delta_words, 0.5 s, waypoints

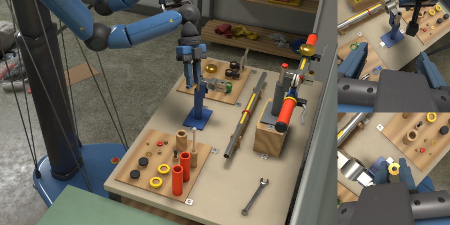R 75 884 1235, 7 87 -50, -86 -20 -47, 22. L 41 784 1457, 28 67 -69, -93 -1 -38, 94. Base. Camera 1088, -1 64 77, 100 1 0

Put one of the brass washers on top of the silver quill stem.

R right 27 up 19 away 46 tipnear 2 cw 6 tipright 13 close 2 L right 0 B500500500
